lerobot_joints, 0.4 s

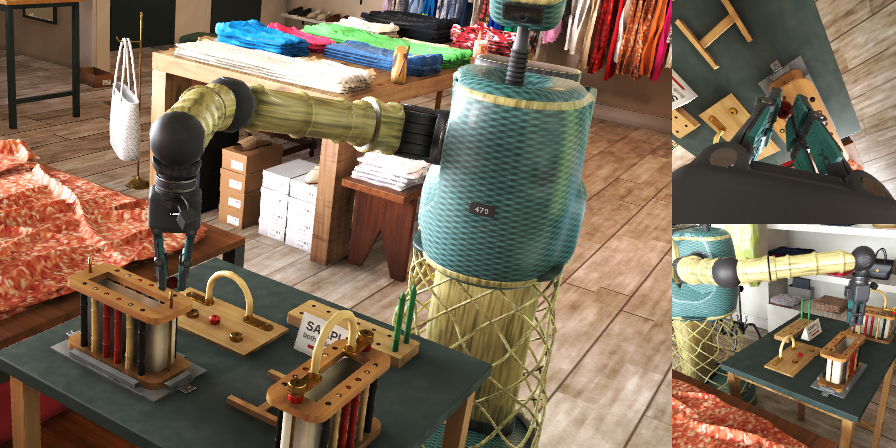R joints 103 39 83 62 98 96 -7, 942 -368 202, 0 0 -100, 50 -87 0, 17. Torso joints 541. Base. Camera 2037 277 801, -88 -30 -36, -36 93 10
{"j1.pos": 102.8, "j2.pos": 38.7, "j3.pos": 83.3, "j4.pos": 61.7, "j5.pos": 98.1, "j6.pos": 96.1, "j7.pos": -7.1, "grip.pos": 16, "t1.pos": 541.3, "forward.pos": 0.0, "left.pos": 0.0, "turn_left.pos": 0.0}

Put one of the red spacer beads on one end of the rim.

{"j1.pos": 102.3, "j2.pos": 38.9, "j3.pos": 83.1, "j4.pos": 62.1, "j5.pos": 98.0, "j6.pos": 95.4, "j7.pos": -6.9, "grip.pos": 0, "t1.pos": 541.3, "forward.pos": 0.0, "left.pos": 0.0, "turn_left.pos": 0.0}
